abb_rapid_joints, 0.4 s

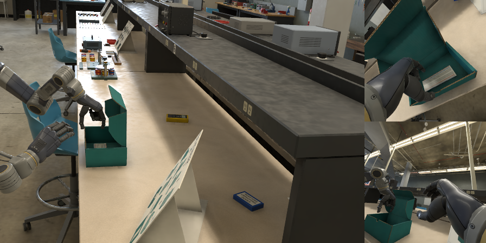R joints 76 27 -39 81 126 -81 -59, 468 -313 1091, 46 85 -25, 41 4 91, 52, tips 15 13 124, 21 80 125, 4 80 125, -12 81 121, -27 82 109. L joints 1 55 -44 86 11 -100 48, 561 13 1007, -1 0 -100, -100 -8 1, 44, tips 15 -6 124, 15 -87 125, 6 -43 74, -10 -41 66, -22 -39 60. Torso joints 607. Base. Camera 629 -1634 1623, 17 93 -33, 98 -16 7
T_ROB_R: MoveAbsJ [75.7,27.3,-38.7,81.3,125.9,-81.2,-59.2], vmax, fine, tool0;
T_ROB_R: g_MoveTo 51.8;
T_ROB_R: Set_thumb [14.8,13.4,124.3];
T_ROB_R: Set_index [20.9,80.3,125.4];
T_ROB_R: Set_middle [4.1,80.1,124.9];
T_ROB_R: Set_ring [-12.3,80.9,121.3];
T_ROB_R: Set_little [-27.3,82.3,109.0];
T_ROB_L: MoveAbsJ [0.9,54.5,-44.1,86.1,11.0,-100.4,47.6], vmax, fine, tool0;
T_ROB_L: g_MoveTo 44.2;
T_ROB_L: Set_thumb [15.3,-5.9,124.2];
T_ROB_L: Set_index [14.9,-86.8,125.5];
T_ROB_L: Set_middle [6.1,-43.5,74.2];
T_ROB_L: Set_ring [-9.6,-40.5,66.2];
T_ROB_L: Set_little [-21.5,-39.5,59.5];
Set_torso [606.6];
Set_base [0.0,0.0,0.0];

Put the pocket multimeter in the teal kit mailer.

T_ROB_R: MoveAbsJ [75.8,27.3,-38.7,81.3,125.9,-81.2,-59.2], vmax, fine, tool0;
T_ROB_R: g_MoveTo 52.2;
T_ROB_R: Set_thumb [14.8,12.9,124.4];
T_ROB_R: Set_index [20.9,80.5,125.4];
T_ROB_R: Set_middle [4.2,80.3,125.0];
T_ROB_R: Set_ring [-12.3,81.0,121.3];
T_ROB_R: Set_little [-27.4,82.5,109.0];
T_ROB_L: MoveAbsJ [10.0,46.1,-40.9,101.2,10.4,-103.3,49.0], vmax, fine, tool0;
T_ROB_L: g_MoveTo 43.8;
T_ROB_L: Set_thumb [15.2,-6.0,124.2];
T_ROB_L: Set_index [14.9,-87.0,125.5];
T_ROB_L: Set_middle [6.1,-43.6,74.0];
T_ROB_L: Set_ring [-9.6,-40.5,66.4];
T_ROB_L: Set_little [-21.3,-39.5,59.2];
Set_base [0.1,0.1,0.0];
